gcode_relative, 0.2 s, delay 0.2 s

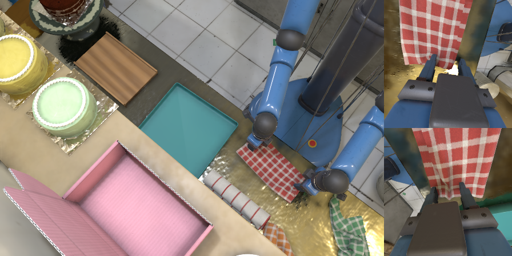R 468 -38 835, -1 0 -100, 100 -3 -1, 55. L 467 188 838, -2 -24 -97, -100 4 1, 55. Base. Camera 863 78 2078, -20 -26 -94, -69 73 -5

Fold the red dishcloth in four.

T1 G91 G1 X0.3 Y0.1 Z12.1 A-0.1 B-0.2 C4.0 S54.5
T2 G91 G1 X0.3 Y2.0 Z9.5 A5.9 B-0.9 C0.4 S55.1
